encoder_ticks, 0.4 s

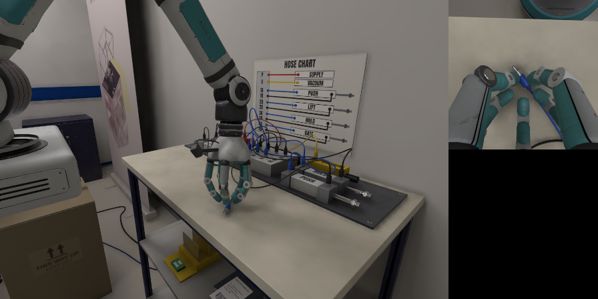R joints 14 28 119 -14 41 -41, 461 -145 36, -16 -13 -98, 77 61 -20, 27, tips 0 -22 146, 21 -6 147, 13 18 147, -13 17 146, -20 -7 147. Torso joints 720. Base. Camera 130 -552 324, 59 75 -30, 79 -62 -1
2212,2366,3401,1886,2515,1577,27,0,-22,146,21,-6,147,13,18,147,-13,17,146,-20,-7,147,720,0,0,2048

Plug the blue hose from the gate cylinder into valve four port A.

2214,2392,3401,1879,2491,1590,27,0,-21,146,21,-6,147,12,17,146,-13,17,146,-20,-7,147,720,0,0,2048
